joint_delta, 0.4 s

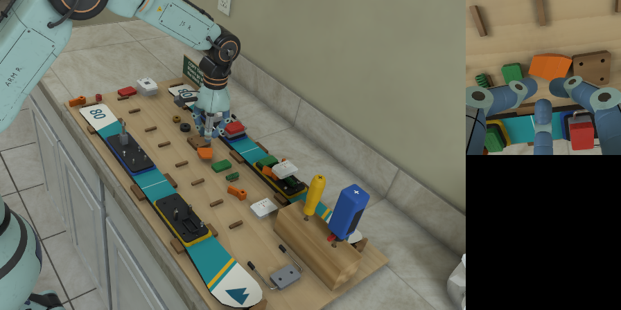R joints 3 26 89 0 58 -53, 524 -31 98, 0 -1 -100, 64 77 -1, 15, tips 0 -15 146, 13 8 147, -13 8 147. Torso joints 279. Base. Camera -33 -741 750, 53 58 -62, 80 -59 13

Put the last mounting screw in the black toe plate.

R450570429501500557499t500500500i500499500m501499500 B500500500
